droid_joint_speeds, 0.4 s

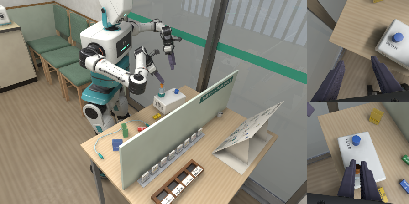R joints 81 15 -88 127 -132 88 78, 383 62 219, 48 31 -82, 53 -85 0, 11. L joints 73 67 -64 132 -104 95 66, 407 271 234, 29 3 -96, 8 -100 0, 59. Torso joints 390. Base. Camera 668 -1104 972, -22 76 -62, 95 31 5

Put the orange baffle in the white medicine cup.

[-0.04, 0.02, -0.05, -0.01, -0.07, -0.04, 0.00, 0.93, 0.00, 0.00, 0.00, 0.00, 0.00, 0.00, 0.00, 0.54, 0.000, 0.000, 0.000, 0.000]
